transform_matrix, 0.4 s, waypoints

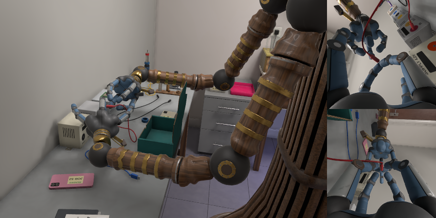R 681 -36 980, 14 98 -15, 67 1 74, 29, tips 0 -24 179, 24 0 178, 0 24 179, -25 0 179. L 718 3 975, 30 -94 17, 5 -17 -98, 0, tips 0 6 163, 116 0 176, 0 -8 163, -116 0 176. Base. Camera 330 1024 1465, 13 -90 -42, -99 -16 5
right matrix: -0.726 0.673 0.143 0.681 0.206 0.014 0.978 -0.036 0.656 0.740 -0.149 0.980; gripper: 0.029; thumb: 0.000 -0.024 0.179; index: 0.024 0.000 0.178; middle: 0.000 0.024 0.179; ring: -0.025 0.000 0.179
left matrix: -0.951 0.054 0.303 0.718 -0.308 -0.166 -0.937 0.003 0.000 -0.985 0.174 0.975; gripper: 0.000; thumb: 0.000 0.006 0.163; index: 0.116 0.000 0.176; middle: 0.000 -0.008 0.163; ring: -0.116 0.000 0.176
base: 0.000 0.000 0.000

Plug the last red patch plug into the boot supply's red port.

right matrix: -0.719 0.674 0.169 0.685 0.225 -0.004 0.974 -0.009 0.657 0.739 -0.149 0.976; gripper: 0.028; thumb: 0.000 -0.024 0.178; index: 0.024 0.001 0.179
left matrix: -0.951 0.054 0.304 0.717 -0.308 -0.165 -0.937 0.004 0.000 -0.985 0.174 0.975; thumb: 0.000 -0.013 0.145; middle: 0.001 0.021 0.132
